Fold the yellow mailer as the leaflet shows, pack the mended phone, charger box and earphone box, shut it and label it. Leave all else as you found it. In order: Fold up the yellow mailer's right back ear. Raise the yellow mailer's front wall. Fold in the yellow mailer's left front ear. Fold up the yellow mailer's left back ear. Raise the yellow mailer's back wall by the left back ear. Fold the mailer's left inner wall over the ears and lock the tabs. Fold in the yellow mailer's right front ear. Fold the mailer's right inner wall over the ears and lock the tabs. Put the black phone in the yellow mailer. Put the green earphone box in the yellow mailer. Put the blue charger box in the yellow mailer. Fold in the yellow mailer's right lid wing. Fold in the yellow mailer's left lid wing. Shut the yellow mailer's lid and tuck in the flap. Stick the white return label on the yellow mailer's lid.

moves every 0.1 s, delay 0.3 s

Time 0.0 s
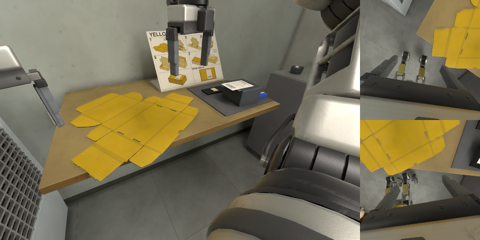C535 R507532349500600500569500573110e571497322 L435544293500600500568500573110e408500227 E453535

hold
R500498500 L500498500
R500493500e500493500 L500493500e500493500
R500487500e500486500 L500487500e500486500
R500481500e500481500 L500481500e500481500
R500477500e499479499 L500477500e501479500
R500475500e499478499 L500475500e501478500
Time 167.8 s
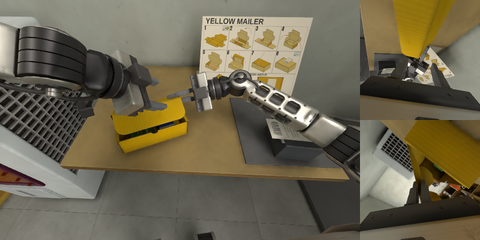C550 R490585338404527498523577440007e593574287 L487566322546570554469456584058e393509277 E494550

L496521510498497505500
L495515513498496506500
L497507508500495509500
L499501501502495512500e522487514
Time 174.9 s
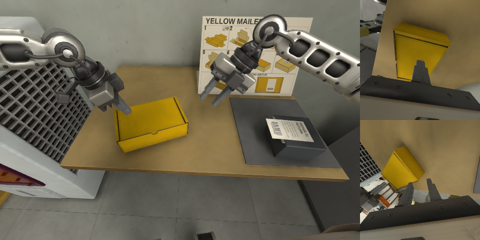C550 R522582333452587492587547487035e602550292 L457588330530595510468500595000e389520276 E494550

R524496490500499482500
R523497491499499482500
R523497491499499482500e498484504
R523497490500499481500e498479504
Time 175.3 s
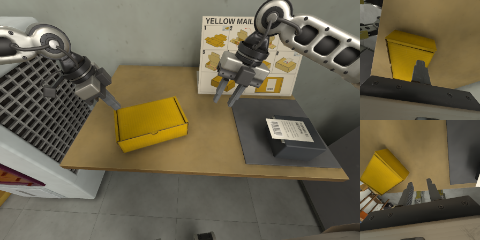C550 R532580329477597491597522487035e602545294 L451587332530595509468501595000e387521274 E494550

R524497490500499481500e500481502
R524498491500499482500e499482502
R523498491499499482500e499482502 Le500502500
R523498490499499482500e497483502
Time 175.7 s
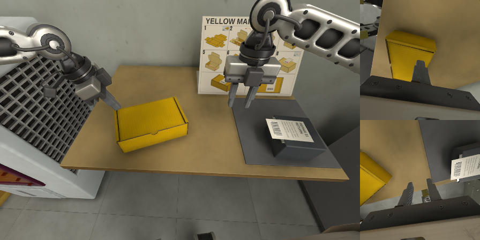C550 R543578324505599490599494488035e602538295 L451587332530595510468501595000e387521274 E494550

R523498491500499482500e498483501
R523499491500499482500e497480501 L500500500
R523499490500499482500e495476501
R523499490500499482500e493474501
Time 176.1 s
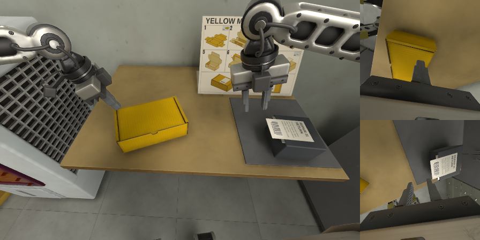C550 R553577320532594490594467490035e601530296 L451587332530595510468500595000e387521274 E494550

R521502491500500483500e490476502
R514519494500500490500e488484504
R508534497e489493505
R504526499e492497504
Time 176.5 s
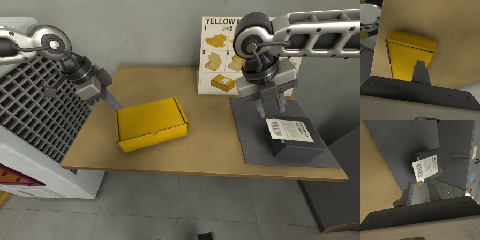C550 R563577316556582491582443491035e599520296 L451587332530595510468501595000e387521274 E494550

R501510500500500500500
R499501500
hold
hold
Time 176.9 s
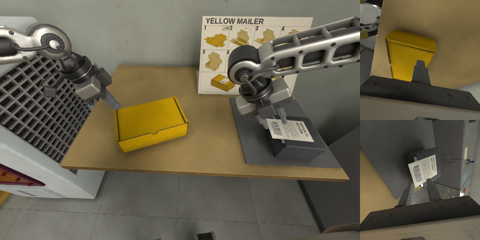C550 R568586314564576491576436491035e595515298 L451587332530595510468501595000e387521274 E494550

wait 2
R500499499
hold
R500500500
hold
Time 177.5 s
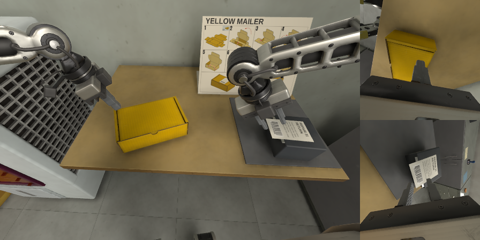C550 R567587314564576491576435491035e595516298 L451587332530595510468500595000e387521274 E494550

hold
R507511503
R514521505
R515521503
R511513500
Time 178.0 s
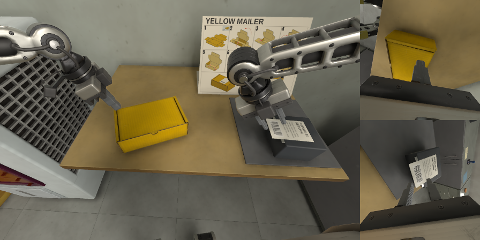C550 R568587314564576491576436491035e595516298 L451587332530595510468501595000e387521274 E494550

R507500499
R506491499
R505488500
R505489500500500500494
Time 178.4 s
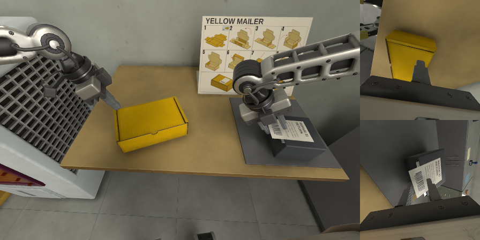C550 R573594315564576491576435491035e598519297 L451587332530595510468501595000e387521274 E494550

R503494500
R501499500500500500495
R499501501
R499502501500500500476
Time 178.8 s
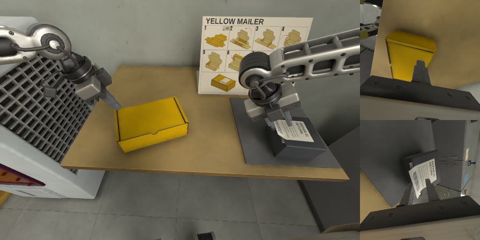C550 R575590315564577491576436491029e600518295 L451587332530595510468500595000e387521274 E494550

R498501500
R499499500500500499500
R499499500
R499498500
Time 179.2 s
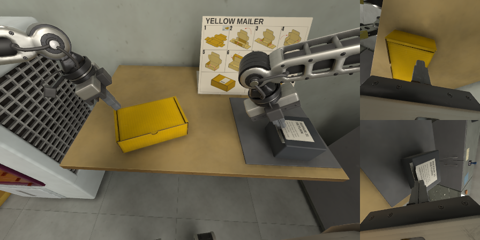C550 R574590315563577491576436491000e600518295 L451587332530595510468501595000e387521274 E494550

R499494500
R500488500
R499481500
R500475500
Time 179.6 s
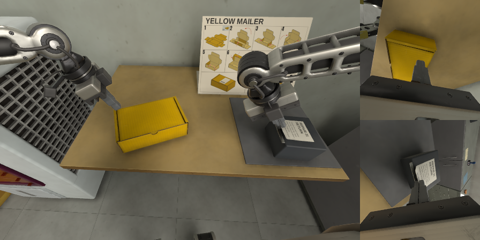C550 R574589315564576491576435491000e600517295 L451587332530595510468501595000e387521274 E494550

R500467501
R500462501e500478491
R500475500e500482493
R500491500e499493498
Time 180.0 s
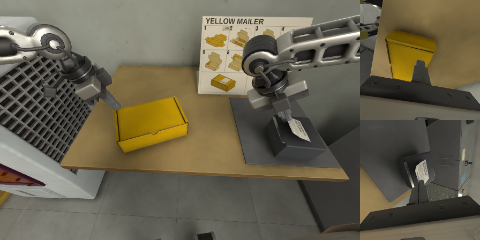C550 R574580315564576491576436492000e601514293 L451587332530595510468501595000e387521274 E494550

hold
hold
L500500500
hold
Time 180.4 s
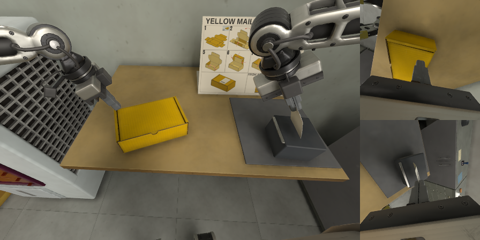C550 R574571316564577491576436491000e601508290 L451587332530595510468500595000e387521274 E494550

R494500501500496502500
R484500502499490505500
R476499504499485507500
R473499504499484508500
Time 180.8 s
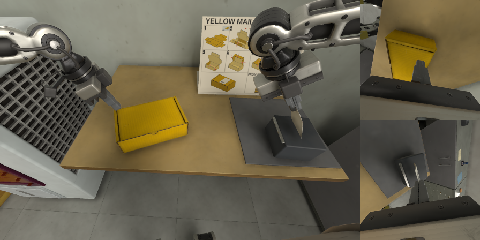C550 R574571316564577491576436492000e601508290 L451587332530595510468501595000e387521274 E494550

R473499504499484509500
R474499504499483509500
R473499503499483508500
R473500503499484508500
